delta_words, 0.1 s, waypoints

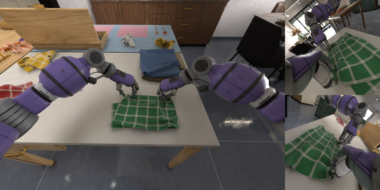R 116 433 338, 0 100 0, -99 -1 14, 0, tips 12 50 119, 19 55 125, 3 58 125, -12 51 122. L -71 418 356, 4 100 0, -100 4 -3, 30, tips 15 -25 124, 21 -69 125, 4 -69 125, -12 -70 122. Base. Head 0 50. Camera 1247, 0 77 64, 100 0 0

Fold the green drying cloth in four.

R right 1 down 2 tipright 1t507521488i501480491m501490495r500501500 L right 3 up 1 away 1 tipright 1 open 12t500507500i500493500m500493500r500493500 B500500500 E501499
